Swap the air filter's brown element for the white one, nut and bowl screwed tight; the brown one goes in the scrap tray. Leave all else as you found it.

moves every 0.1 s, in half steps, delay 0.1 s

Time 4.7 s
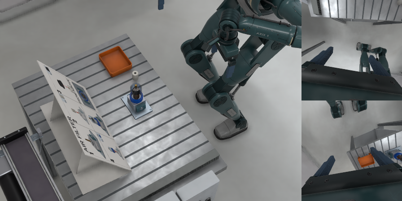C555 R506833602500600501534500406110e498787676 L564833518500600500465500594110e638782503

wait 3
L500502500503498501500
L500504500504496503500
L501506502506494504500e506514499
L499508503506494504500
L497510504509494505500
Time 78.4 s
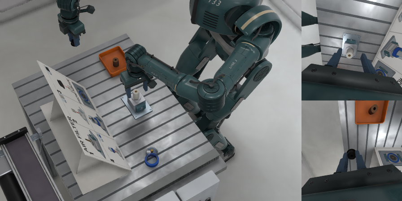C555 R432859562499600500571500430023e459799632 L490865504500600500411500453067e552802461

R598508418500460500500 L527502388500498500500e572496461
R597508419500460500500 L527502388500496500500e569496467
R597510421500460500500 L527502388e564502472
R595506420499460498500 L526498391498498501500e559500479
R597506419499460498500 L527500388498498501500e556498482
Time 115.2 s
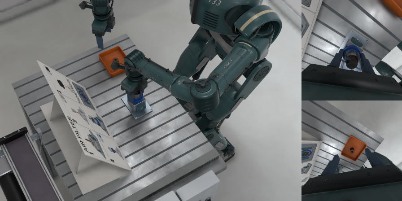C555 R456857569500600500530500596080e461793644 L488878514500600500580500560050e544806467

L500498500501624502500
L500498500501624502500e500498500
L499498498501626502500
L499498498499626503500e498490501
L499498498499624503500
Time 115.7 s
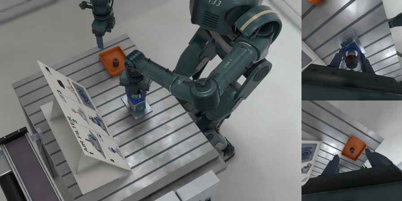C555 R456857569500600500529500596080e461793644 L488878514501600500589500454050e544805467

L500498500499624503500
L500498500501626502500
L498498501501626502500e500496500
L498498501501626502500
L498498501501620502510e500494500
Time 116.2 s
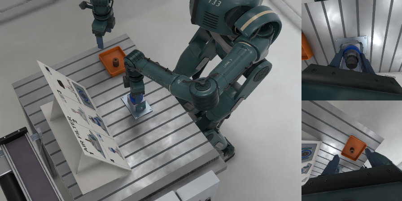C555 R456857569500600500529500596080e461793644 L488878514501600499498499400050e543804467

L500498500501580502508
L500498500503534501500
hold
L500500500501494502500
L500500500500454500500
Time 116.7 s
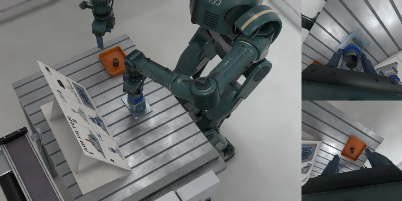C555 R456857569500600500530500596080e461792644 L488878514500600500453500412058e544804467

L500500500500408500500e498496501
L500500500500382500500
L500500500500376500500
L500500500502374499500
L500502500502374499500e500502500
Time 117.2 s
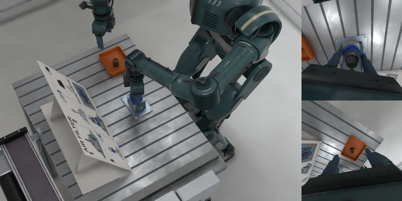C555 R457857569500600500529500596080e461793644 L488878514500600500537500407058e544805467

L500500500501374497500
L500500500499376498500
L500500500500374500500
L500500500500374500500e500502500
L500500500502376499500
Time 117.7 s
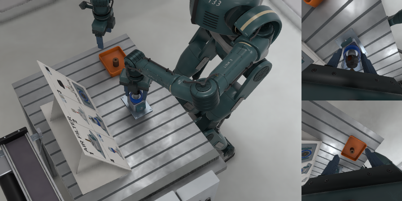C555 R456857569500600500530500596080e461793644 L488878514499600500600500493058e544806467

L500500500502376499500e500500500
L500502500501376497500
L500500500501374497500
L500500500500374500500e500502500
L500500500500376500500
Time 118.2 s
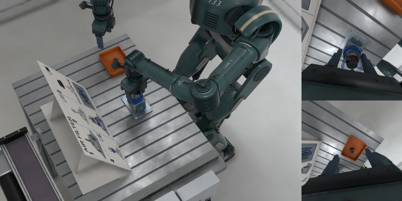C555 R456857569500600500530500596080e461793644 L488878514500600500550500587058e544807467

L500500500500376500500
L500500500502376499500e502506499
L500500500502374499500
L500500500502374499500e500500500
L500502500499376498500
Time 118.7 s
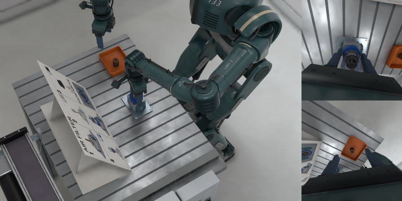C555 R456857569500600500530500596080e461793644 L488878514500600500444500583058e545808467

L500500500499380498500
L500500500500420500500
hold
L500500500500494500500
hold
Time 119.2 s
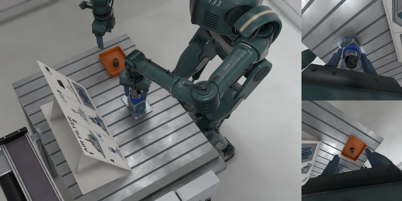C555 R457857569500600500530500596080e461793644 L488878514500600500404500528058e545809467

hold
L500500500500502500480
hold
hold
hold
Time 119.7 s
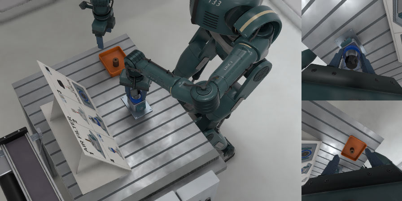C555 R457857569500600500529500596080e461793644 L488878514500600500404500528050e545809467

L498500501501504502500
L498500501501544502500
L498500501501592502500e498492501
L498500501501620502500
L500500500501624502500
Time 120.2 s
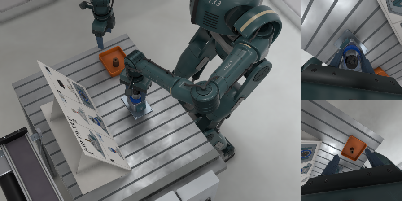C555 R456857569500600500530500596080e461793644 L488878514501600500424500565050e544808467

L500500500501624502500e498492501
L500500500501624502500
L500500500501626502500
L500500500501626502500
L500500500501626502500e500496500
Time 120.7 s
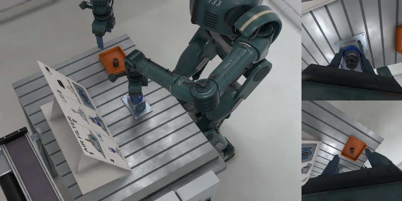C555 R456857569500600500530500596080e461793644 L488878514500600500525500597050e544807467

L500500500501624502500
L500500500500624500500
L500498500500626500500e498494501
L500498500500626500500
L499498498500626500500e498490501
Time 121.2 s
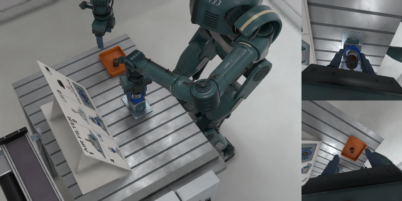C555 R456857569500600500530500596080e461793644 L488878514500600500598500520050e544806467

L499498498501626502500
L499498498499626503500
L499498498499624503500e498492501
L499498498499624503500
L497498499499626503500
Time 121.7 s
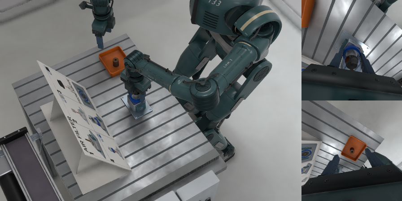C555 R457857569500600500530500596080e461793644 L488878514501600500561500421050e544804467

L497498499501626502500
L498498501501626502500e500496500
L498498501501620502510
L498498501501580502508
L498498501501534502500
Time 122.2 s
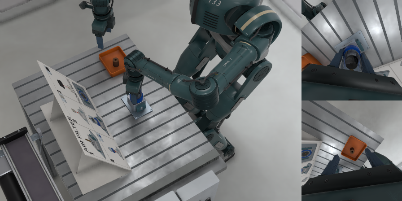C555 R456857569500600500530500596080e461793644 L488878514500600499459500409054e543804467

L502500499
L502500499502494499500
L500500500502454499500e498494501
L500500500500408500500
L500500500500382500500
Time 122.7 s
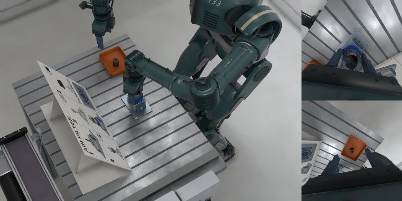C555 R457857569500600500530500596080e461793644 L487878514500600500472500404058e544804467

L500502500500376500500
L500502500502376499500e500502500
L500500500502374499500
L500500500499374498500
L500500500499374498500
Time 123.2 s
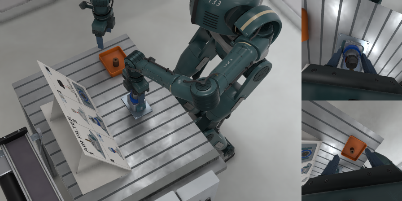C555 R456857569500600500530500596080e461793644 L488878514500600500574501433058e544805467

L500500500500376500500e500500500
L500500500500376500500
L500500500502374499500
L500502500502376499500e500504500
L500502500501376497500
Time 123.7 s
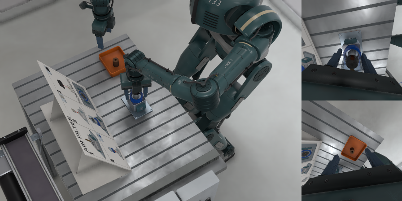C555 R456857569500600500530500596080e461793644 L488878514500600500593500537058e544806467

L501498502501376497500
L500500500500374500500e500500500
L500500500500374500500
L500500500500376500500
L500500500502374499500
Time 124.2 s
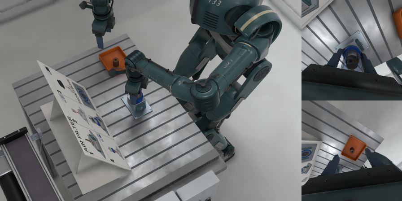C555 R456857569500600500530500596080e461793644 L488878514500600500508500600058e544807467

L500500500502374499500e500502500
L500500500502374499500
L500500500499376498500
L502500499499380498485
L500500500500420500500
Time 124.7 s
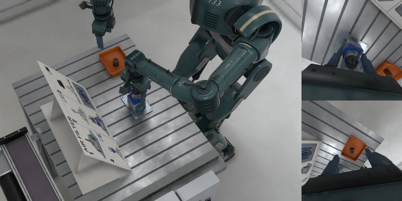C555 R457857569500600500530500596080e461793644 L488878514500600500414500551058e544809467

L500500500501466502500
hold
L498500501500506500500
L498500501500546500500e498494501
L498500501501592502490
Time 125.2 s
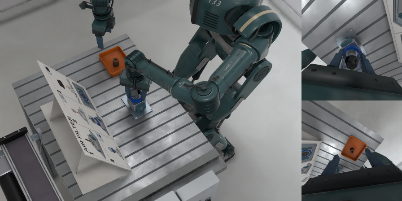C555 R457857569500600500529500596080e461793644 L488878514500600500405500531050e545809467

L500502500501618502500e498492501
L500502500501624502500
L500502500501624502500
L500502500501624502500e498494501
L500502500501624502500
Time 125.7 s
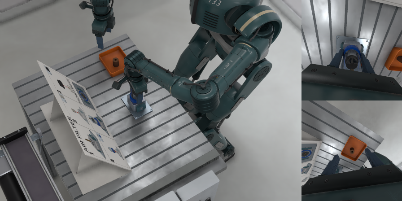C555 R456857569500600500530500596080e461793644 L488878514500600500480500598050e544807467

L500502500501624502500
L500502500501624502500e500498500
L500502500501624502500
L500502500500624500500
L500502500500624500500e498492501
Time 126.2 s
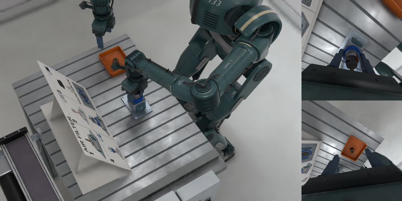C555 R456857569500600500530500596080e461793644 L488878514500600500578500562050e544807467

L500502500500624500500
L499502498498624501500
L499502498499624503500e500496500
L499502498499624503500
L499502498499626503500
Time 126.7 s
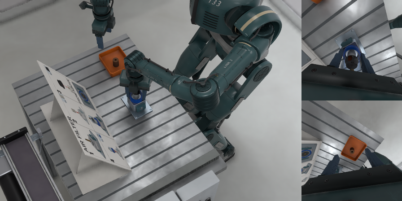C555 R456857569500600500530500596080e461793644 L488878514501600500591500458050e544805467

L499500498499622503500
L500500500501606502500e498492501
L500500500500584500500
L501500502500554500490
hold
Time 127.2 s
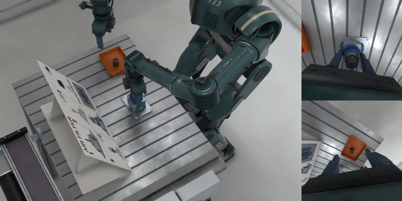C555 R456857569500600500530500596080e461793644 L487879514500600500525500403052e543804467

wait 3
L500500500
hold
hold
L500500500501530502500
L500500500501552502500
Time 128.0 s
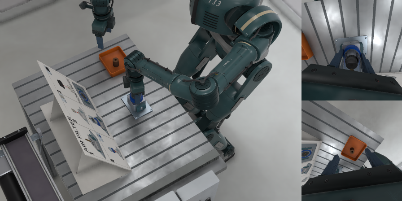C555 R456857569500600500530500596080e461793644 L487879514500600500514500401051e544804467

L500500500500542500500
hold
hold
hold
L502500499500506500515
hold
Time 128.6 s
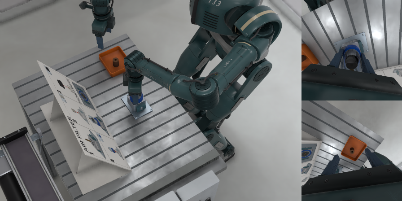C555 R456857569500600500530500596080e461793644 L487879514500600500497500400051e544805467

L500500500500504500500
hold
hold
hold
L500488500
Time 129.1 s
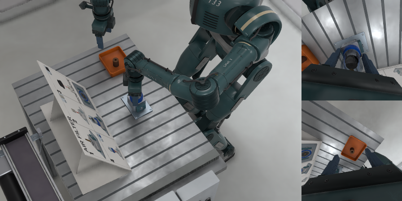C555 R456857569500600500530500596080e461793644 L487879514500600500495500400066e544805467

L502464499
L502442499
L500430500
L500424500e507460497
L500422500e506454499
